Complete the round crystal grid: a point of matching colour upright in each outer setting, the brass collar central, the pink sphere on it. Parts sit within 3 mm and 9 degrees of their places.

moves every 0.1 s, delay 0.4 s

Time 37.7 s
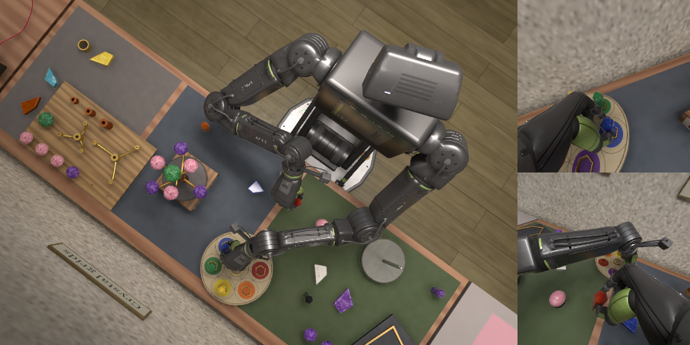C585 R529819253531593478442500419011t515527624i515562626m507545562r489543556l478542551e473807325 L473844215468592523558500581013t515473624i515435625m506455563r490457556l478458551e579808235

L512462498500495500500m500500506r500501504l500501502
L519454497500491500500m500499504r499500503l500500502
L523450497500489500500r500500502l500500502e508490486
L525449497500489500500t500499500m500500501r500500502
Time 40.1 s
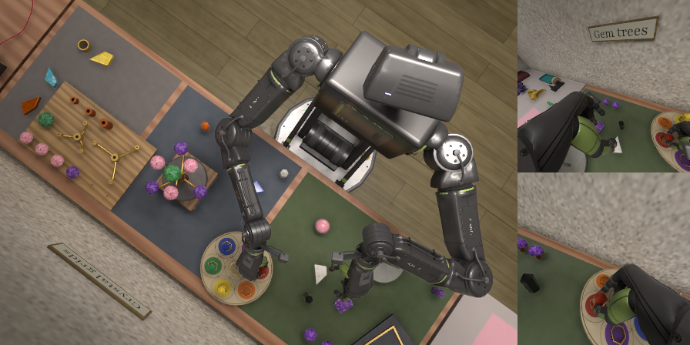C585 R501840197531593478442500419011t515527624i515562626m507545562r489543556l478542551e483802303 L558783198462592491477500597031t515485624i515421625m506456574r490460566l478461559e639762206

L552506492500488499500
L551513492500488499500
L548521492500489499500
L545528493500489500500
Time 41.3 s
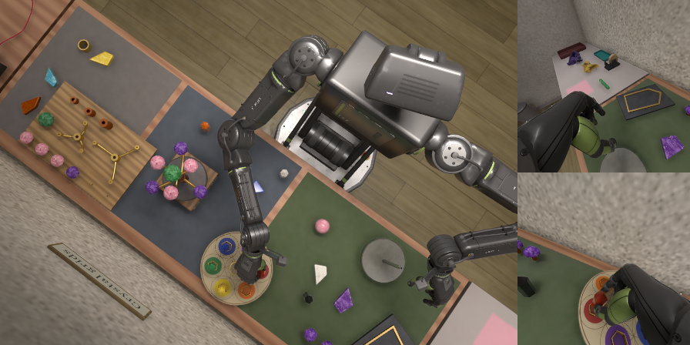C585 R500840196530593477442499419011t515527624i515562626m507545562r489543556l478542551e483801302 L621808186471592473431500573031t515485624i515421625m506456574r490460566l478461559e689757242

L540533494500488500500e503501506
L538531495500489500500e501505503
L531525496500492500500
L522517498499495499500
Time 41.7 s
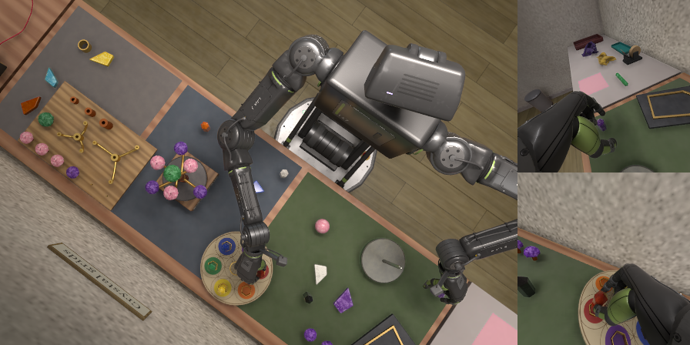C585 R500840196530593477442499419011t515527624i515562626m507545562r489543556l478542551e483801302 L639823183476592469420500560031t515485624i515421625m506456574r490460566l478461559e692754248

L511508500
L503501501500499500500
hold
hold
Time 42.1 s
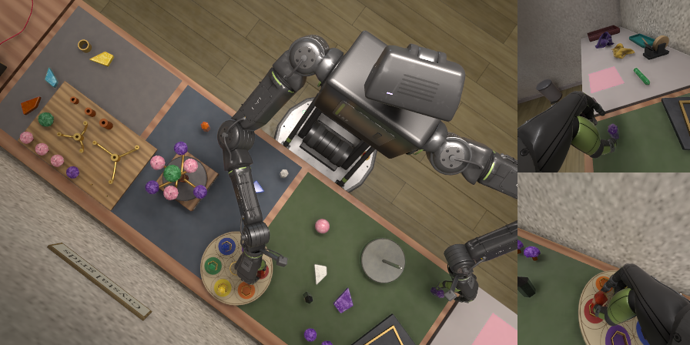C585 R500840196530593477442499419011t515527624i515562626m507545562r489543556l478542551e483802302 L653835180481592466413500549031t515485624i515421625m506456574r490460566l478461559e693754249

hold
hold
L499498501
R499497502 L498498502
hold
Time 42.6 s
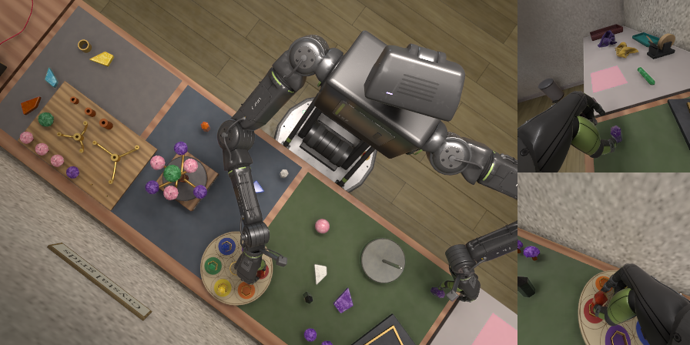C585 R500840196530593477442499419011t515527624i515562626m507545562r489543556l478542551e483802302 L654835180481592466412500548031t515485624i515421625m506456574r490460566l478461559e693754249

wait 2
R501501501500501499500 L501504502500499500500t500495500i500505500
R501504501500502498500 L501510502
R501506501 L500515501500499500500t500495500i500505500
R500505501500501500500 L499518499t500496500i500504500
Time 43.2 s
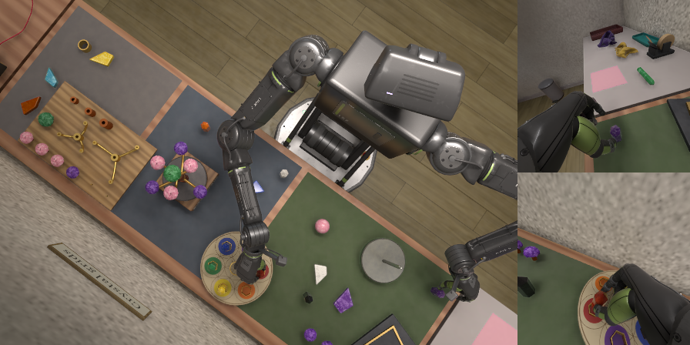C585 R500840196530593477442499419011t515527624i515562626m507545562r489543556l478542551e483801302 L653835180481592466413500548031t515485624i515421625m506456574r490460566l478461559e693754249

R499506502 L499520497500499499500t500496500i500504500
R499507502 L498519496t500496500i500504500
R500506502 L497515496t500496500i500504500
R500504501 L497512497t500496500i500504500
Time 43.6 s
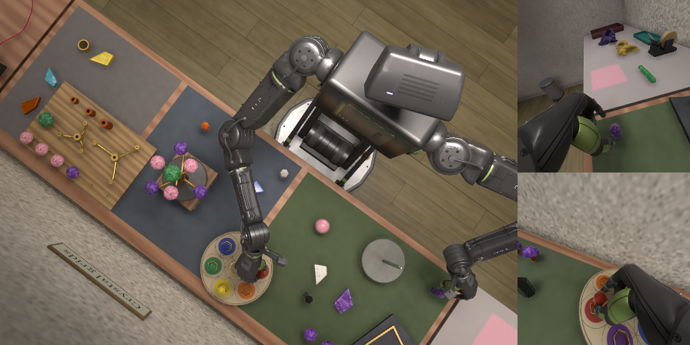C585 R500842196532592477440500420011t515527624i515562626m507545562r489543556l478542551e484802302 L653839180481592466412500547024t515480624i515426625m506456574r490460566l478461559e692756247

R500502501 L498507498t500495500i500504500
L499503500t500495500i500504500
Lt500495500i500505500
L500499501t500498499i500502499
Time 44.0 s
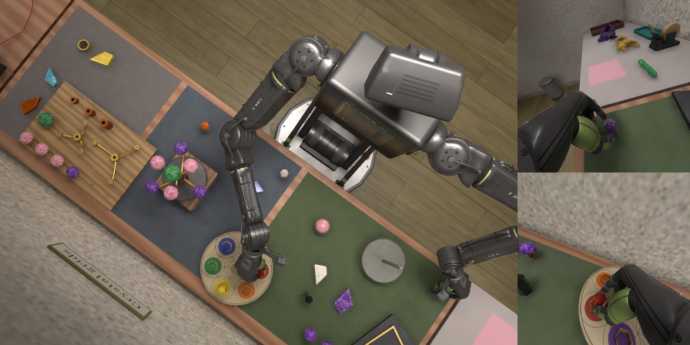C585 R500845196531592477440500420011t515527624i515562626m507545562r489543556l478542551e485804303 L653848178482592466411500547017t515476625i515431625m506456574r490460566l478461559e688759241

Lt500493498i501507498m500500498r500500499l501500499
Lt501488496i502512496m500500497r500500497l501500497
Rt502512497i502489497 Lt501486496i502513496m500500497
Rt501504499i501496499 Li502513496m500500497r500500497l501500497
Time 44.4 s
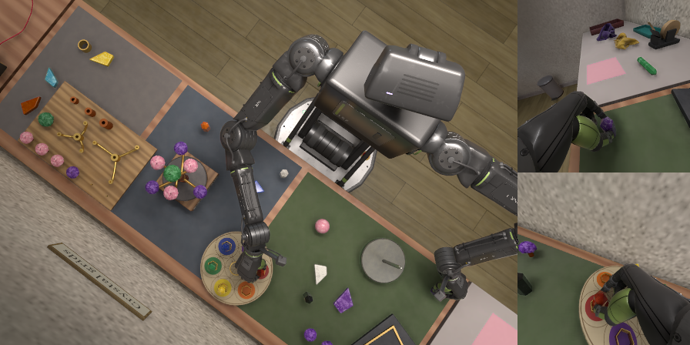C585 R500846196531592477440500420011t515527624i515562626m507545562r489543556l478542551e485804303 L652850177482592466411500546011t515471625i515434626m506456574r490460566l478461559e687760239

Rt500499500i500501500 L499497501m500500497r500500497
R500498502t500497500i499503500 L497488500m500500497r500500497l500499498
Rt500495500i499504500 L493478496m500500497r500500497l500500498
Rt500484500i500519499m500499505r500500503l501498504 L484468489500502500500
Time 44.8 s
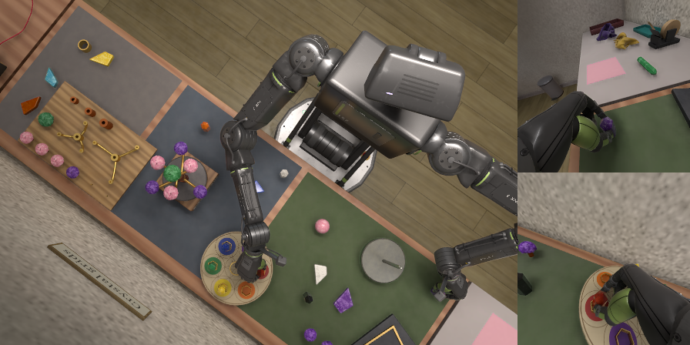C585 R500846196531592477440500420011t515527624i516562626m507545562r489543556l478542551e485804303 L652850177482592466411500546009t515470624i516435625m506456571r490460563l479461556e687760239

R499497502t500482500i500522499m500499504r500499503l500499503 L475462483500505500500m500500497r500499497l500499498
R499489504t500488500i500516500m500499509r500498507l501498505 L469461479499507500500
R500480508i500506500r500499503l500500503 L466463477499507500500m500500497
R502472521500503500500m500500506r500500502l500500503 L465465476500507500500m500499498r500499499l500499499
